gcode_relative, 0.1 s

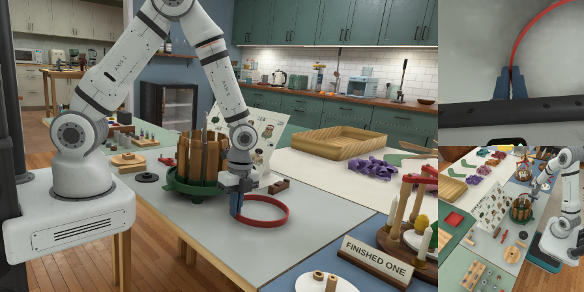R 396 -248 26, -1 1 -100, 99 -15 -1, 4. Base. Camera -151 -797 428, 63 73 -26, 77 -63 7

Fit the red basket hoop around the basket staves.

G91 G1 X-0.3 Y0.0 Z14.7 A0.0 B0.0 C0.0 S0.0
